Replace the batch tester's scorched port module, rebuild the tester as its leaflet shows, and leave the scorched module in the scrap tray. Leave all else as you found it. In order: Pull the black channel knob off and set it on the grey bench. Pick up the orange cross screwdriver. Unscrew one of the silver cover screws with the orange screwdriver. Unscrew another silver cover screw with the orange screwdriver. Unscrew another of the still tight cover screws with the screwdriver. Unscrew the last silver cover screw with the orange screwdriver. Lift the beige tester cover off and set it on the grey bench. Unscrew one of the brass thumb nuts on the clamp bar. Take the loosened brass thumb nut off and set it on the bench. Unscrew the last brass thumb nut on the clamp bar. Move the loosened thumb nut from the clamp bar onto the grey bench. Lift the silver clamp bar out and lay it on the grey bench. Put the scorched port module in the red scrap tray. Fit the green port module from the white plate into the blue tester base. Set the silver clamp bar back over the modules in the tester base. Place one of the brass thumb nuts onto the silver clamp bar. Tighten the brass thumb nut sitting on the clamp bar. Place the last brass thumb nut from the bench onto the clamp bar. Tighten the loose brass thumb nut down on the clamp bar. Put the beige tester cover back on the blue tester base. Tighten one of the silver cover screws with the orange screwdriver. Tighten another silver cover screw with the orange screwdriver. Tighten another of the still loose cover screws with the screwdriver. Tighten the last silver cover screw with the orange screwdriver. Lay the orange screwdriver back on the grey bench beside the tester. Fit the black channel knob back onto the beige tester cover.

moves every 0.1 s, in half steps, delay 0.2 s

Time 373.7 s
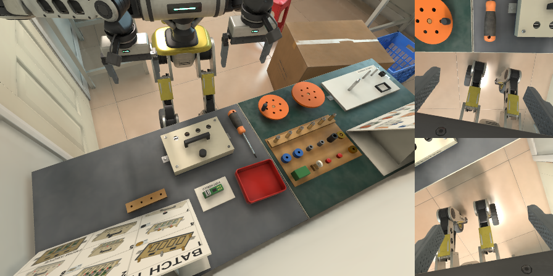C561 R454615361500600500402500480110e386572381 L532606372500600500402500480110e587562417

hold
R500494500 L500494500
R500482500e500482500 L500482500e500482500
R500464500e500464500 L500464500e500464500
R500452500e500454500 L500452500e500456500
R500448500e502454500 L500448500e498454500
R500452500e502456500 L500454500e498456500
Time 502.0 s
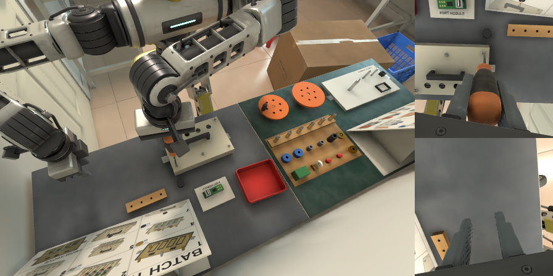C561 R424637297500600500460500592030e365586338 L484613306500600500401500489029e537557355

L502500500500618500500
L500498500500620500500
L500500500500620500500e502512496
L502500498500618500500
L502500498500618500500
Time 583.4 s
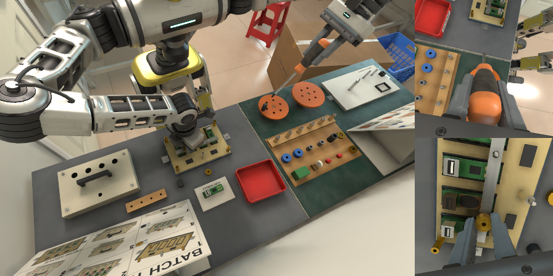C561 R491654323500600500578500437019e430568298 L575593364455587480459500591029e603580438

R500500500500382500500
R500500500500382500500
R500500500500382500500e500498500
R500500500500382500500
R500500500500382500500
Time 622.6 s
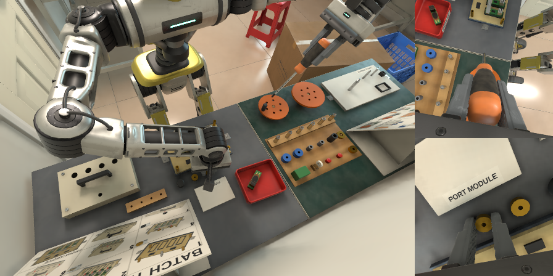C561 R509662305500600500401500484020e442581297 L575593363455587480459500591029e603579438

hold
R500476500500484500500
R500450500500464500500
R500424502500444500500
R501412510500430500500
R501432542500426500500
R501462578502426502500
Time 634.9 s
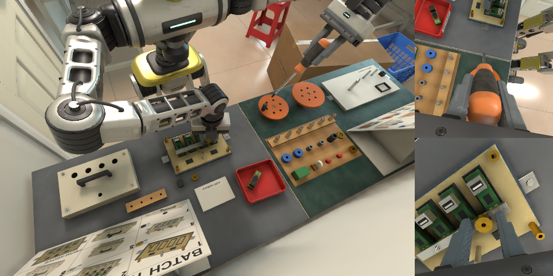C561 R509654331500600500598500517031e448579298 L575593363455587480459500591029e603580438

R500500500500382500500
R500500498500382500500
R500500500500382500500e500494500
R500500500500382498500
R500500500500382500500
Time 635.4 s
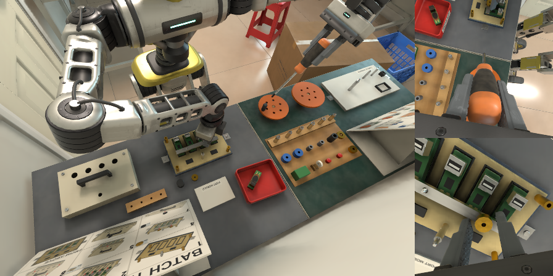C561 R509654331500600500528500596031e448578298 L575593363455587480459500591029e603580438

R500500500500384500500
R500500500500382500500
R500500500500382500500e500494500
R500500500502382500500
R500500500500382500500
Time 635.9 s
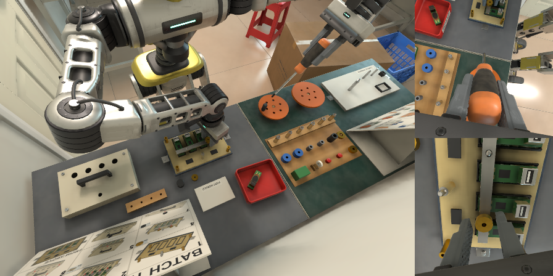C561 R509654331500600500427500568031e448578298 L575593363455587480459500591029e603580438

R500500500500382500500
R500500500500382500500
R500500500500382500500e504494502
R500500500500382500500
R500498500500382500500
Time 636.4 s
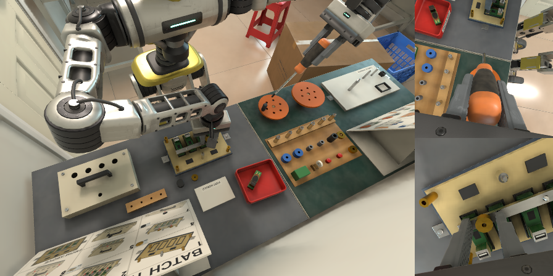C561 R509654331500600500406500465031e448578298 L575593363455587480459500591029e603579438

R500500500500384500500
R500500500500382500500
R500500500500382500500e500496500
R500500500500390500469
R500500500500432500500
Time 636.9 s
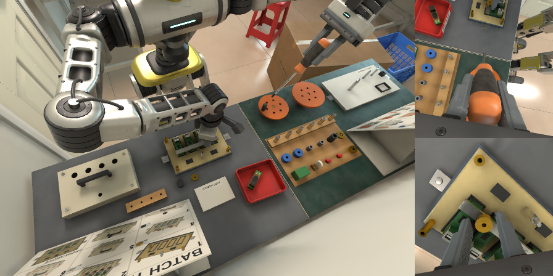C561 R509654331500600500489500401031e448577298 L575593363455587480459500591029e603580438

R500500500500476500500
hold
R500500500500508500500
R500500500500550500500
R500500500500594500500
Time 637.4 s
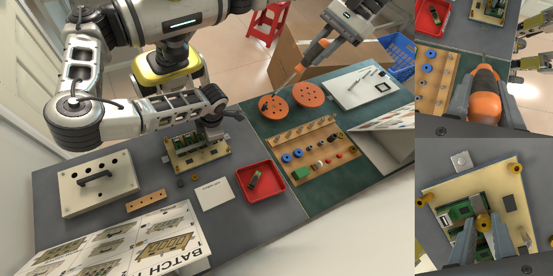C561 R509654331500600500530500405020e448577298 L575593363455587480459500591029e603580438

R500500500500614500500e500498500
R500500500500616500500
R500500500500618500500
R500500500500618500500e500500500
R500500500500618500500
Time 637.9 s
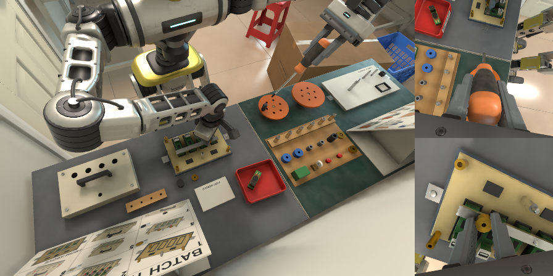C561 R509654331500600500443500418019e448577298 L575593363455587480459500591029e603579438

R500500500500618500500
R500500500500618500500e500498500
R500500500500618500500
R500500500500618500500
R500500500500618500500
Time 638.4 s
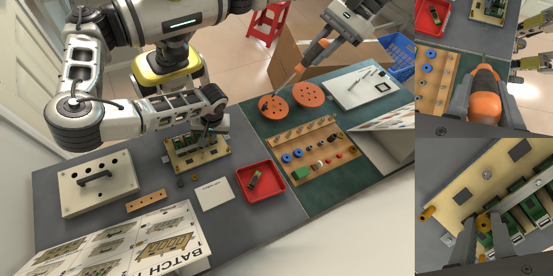C561 R509654331500600500401500514019e448577298 L575593363455587480459500591029e603580438

R500500500500618500500e500498500
R500500500500618500500
R502500500500618500500
R502500500500618500500
R502500500500618500500e500496500
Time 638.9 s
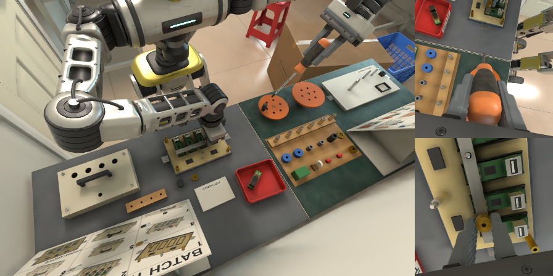C561 R509654331500600500468500595019e448578298 L575593363455587480459500591029e603580438

R500500500500618500500
R500500500500618500500
R500500500500618500500
R502500500500618500500
R500500500500618500500
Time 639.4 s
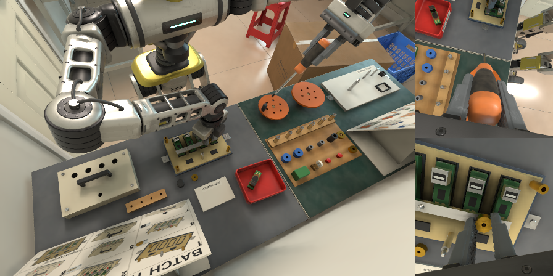C561 R509654331500600500571500571019e448578298 L575593363455587480459500591029e603580438

R500500500500618500500e500496500
R500500500500618500500
R500500500500618500500
R500500500500610500512
R500500500500568500500
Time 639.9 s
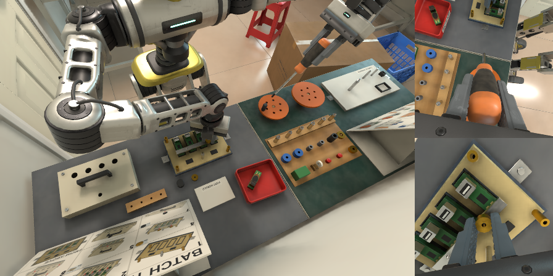C561 R509654331500600500595500469019e448578298 L575593363455587480459500591029e603579438

R500500500500524500500
hold
hold
hold
R500500500500452500500
R500500500500402500500e504492502
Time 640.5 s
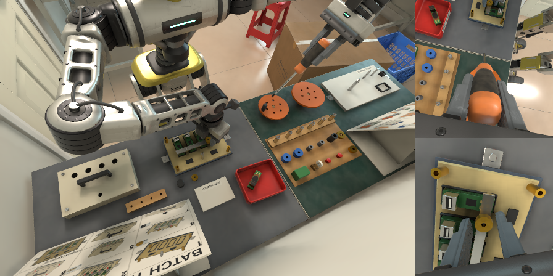C561 R509654331500600500574500433031e448579298 L575593363455587480459500591029e603580438

R500500500500384500500
R500500500500382500500
R500500500500382500500
R500500500500382500500
R500500500500382500500e502496500
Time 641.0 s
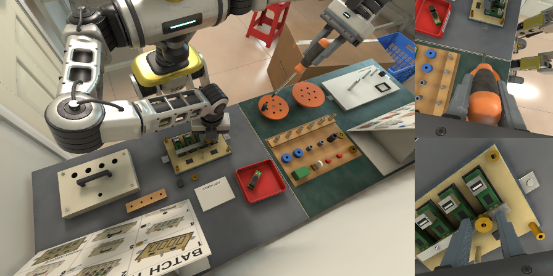C561 R509654331500600500599500517031e448578298 L575593363455587480459500591029e603580438

R500500500500382500500
R500500500500382500500
R500502500500382500500
R500500500500382500500e500494500
R500500500500382500500
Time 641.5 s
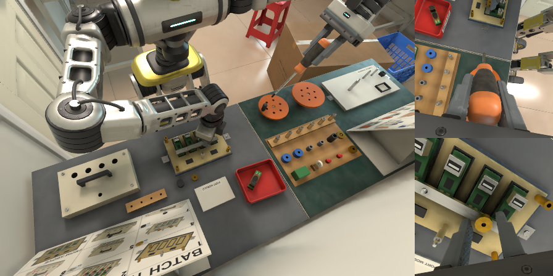C561 R509654331500600500529500596031e448578298 L575593363455587480459500591029e603579438

R500500500500382500500
R500500500502382500500
R500500500502382500500
R500500500500382500500e500496500
R500500500500382500500
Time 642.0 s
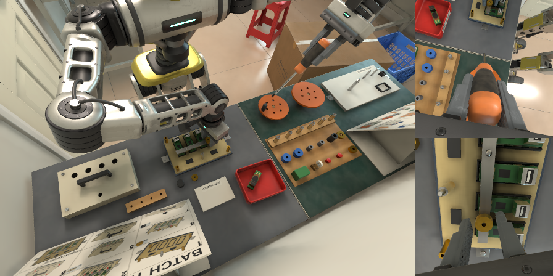C561 R509654331500600500427500568031e449578298 L575593363455587480459500591029e603579438

R500500500500382500500
R500500500500384500500
R500500500500382500500e498492500
R500500500502382500500
R500498500500382500500
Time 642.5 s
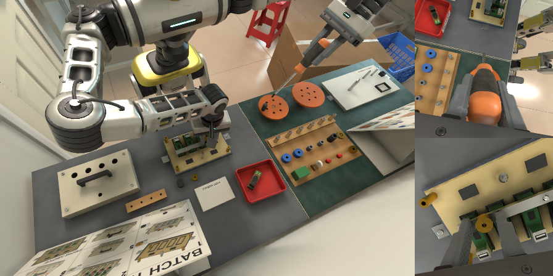C561 R509654331500600500406500466031e449578298 L575593363455587480459500591029e603579438

R500498500500382500500
R500500500500382500500
R500502500500382500500e500494500
R500500500500390500469
R500500500500432500500
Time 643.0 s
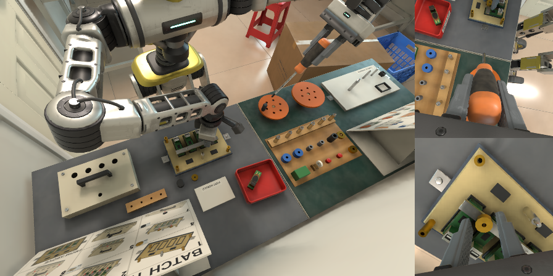C561 R509654331500600500489500401031e448577298 L575593363455587480459500591029e603580438

R500500500500476500500
hold
R500500500500508500500
R500500500500550500500
R500500500500594500500
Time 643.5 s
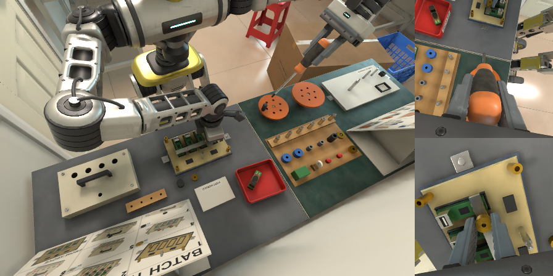C561 R509654331500600500530500405019e449577298 L575593363455587480459500591029e603580438

R500500500500614500500
R500500500500618500500e500498500
R500500500500618500500
R500500500500618500500
R500500500500618500500
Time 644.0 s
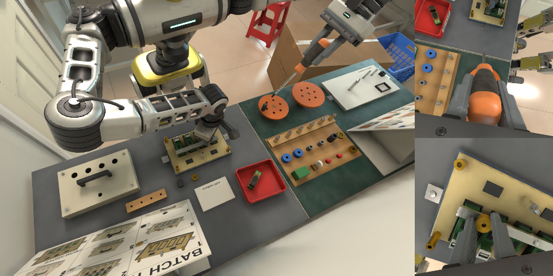C561 R509654331500600500443500418019e448577298 L575593363455587480459500591029e603580438

R500500500500618500500e500496500
R500500500500618500500
R500500500500618500500
R500500500500618500500
R500500500500618500500
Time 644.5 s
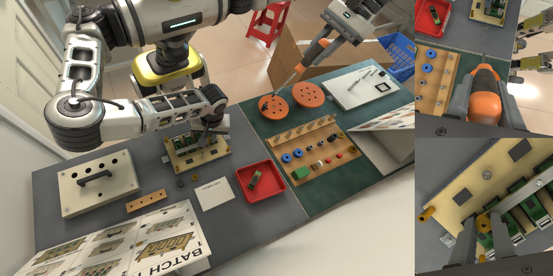C561 R509654331500600500401500514019e448577298 L575593363455587480459500591029e603579438

R500500500500618500500e500498500
R500500500500618500500
R502500500500618500500
R502500500500618500500
R502500500500618500500e500494500
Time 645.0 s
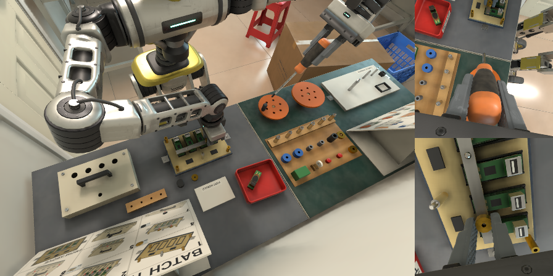C561 R509654331500600500468500595019e448578298 L575593363455587480459500591029e603579438

R500500500500618500500
R500500500500618500500
R500500500500618500500
R502500500500618500500
R500500500500618500500
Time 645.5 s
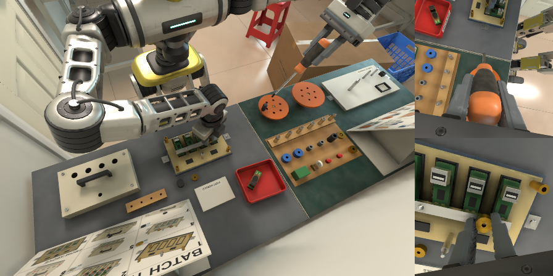C561 R509654331500600500571500571019e448578298 L575593363455587480459500591029e603580438

R500500500500618500500e500498500
R500500500500618500500
R500500500500618500500
R500500500500610500512
R500500500500568500500
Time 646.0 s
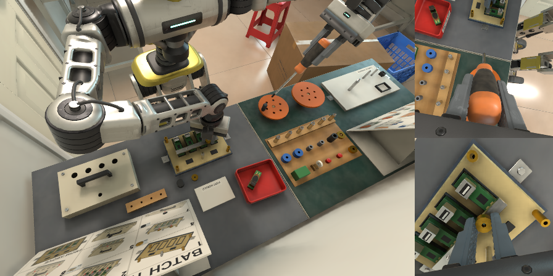C561 R509654331500600500595500468019e448579298 L575593363455587480459500591029e603580438

R500500500500524500500
hold
hold
hold
R500500500500452500500e500492500
R500500500500402500500
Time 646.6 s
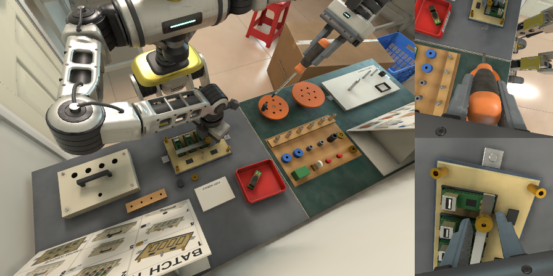C561 R509654331500600500574500433031e448580298 L575593363455587480459500591029e603580438

R500500500500382500500
R500500500500382500500
R500500500500382500500
R500500500500382500500e504490502
R500500500500382500500
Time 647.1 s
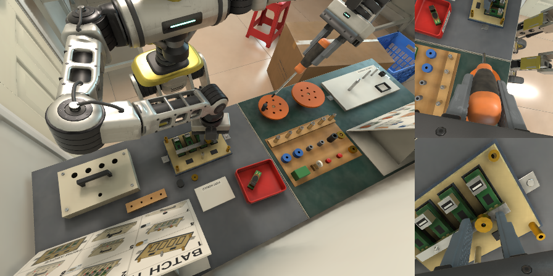C561 R509654331500600500599500517031e448579298 L575593363455587480459500591029e603580438

R500498500500382500500
R500498500500382500500
R500500500500382500500
R500500500500382500500
R500500500500382500500e500492500
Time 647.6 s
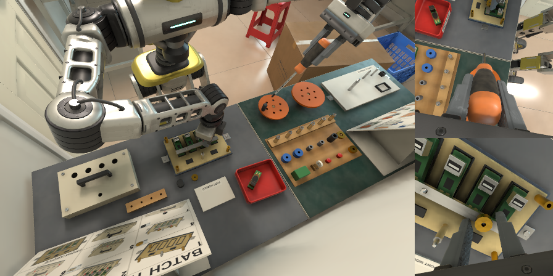C561 R509654331500600500528500596031e448578298 L575593363455587480459500591029e603580438

R500500500500382500500
R500500500500382500500
R500500500502384500500
R500500498502384500500
R500500498500382500500e500496500
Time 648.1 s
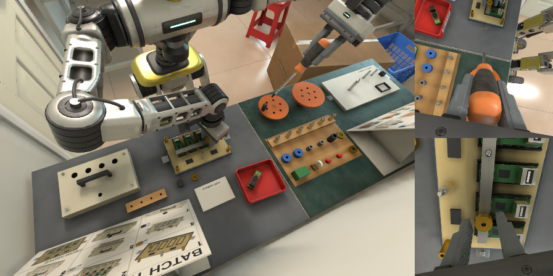C561 R509654331500600500427500568031e449577298 L575593363455587480459500591029e603580438

R500500500500382498500
R500500502500382500500
R500500500500382500500
R500500500500382500500e500496500
R500500500500382500500
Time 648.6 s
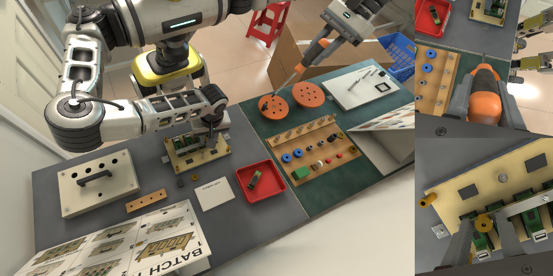C561 R509654331500600500406500466031e448578298 L575593363455587480459500591029e603580438

R500500500500382500500
R500500500500382500500
R500500500500382500500e500494500
R500500500500390500469
R500500500500432500500
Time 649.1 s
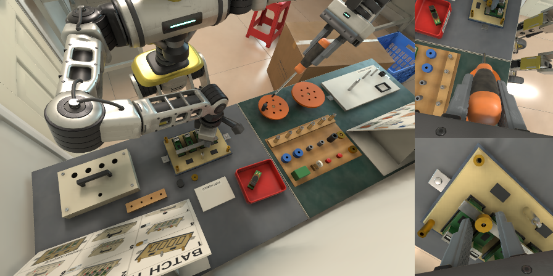C561 R509654331500600500489500401031e448578298 L575593363455587480459500591029e603580438

R500500500500476500500
hold
R500500500500508500500
R500500500500550500500
R500500500500594500500
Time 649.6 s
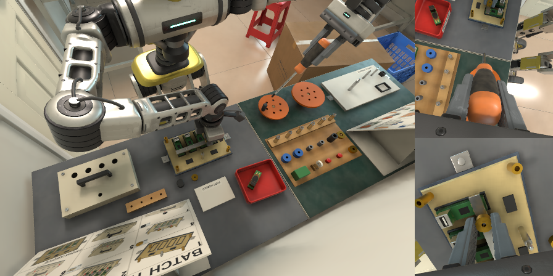C561 R509654331500600500530500405019e449577298 L575593363455587480459500591029e603579438

R500500500500612500500e500498500
R500500500500616500500
R500500500500618500500
R500500500500618500500
R500500500500616500500e504498502
